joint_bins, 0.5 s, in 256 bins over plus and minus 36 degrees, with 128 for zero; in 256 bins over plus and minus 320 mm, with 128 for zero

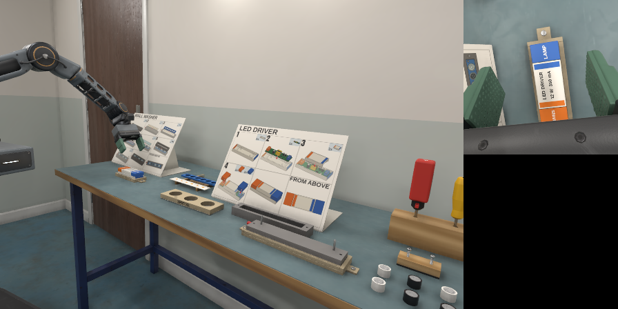R joints -75 56 74 134 -59 116, 319 514 137, 59 -15 -79, -23 -97 1, 81. Torso joints 548. Base. Camera 1188 -385 351, -40 90 -19, 91 41 5

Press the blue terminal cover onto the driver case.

124 124 129 130 124 129 219 128 128 128 128
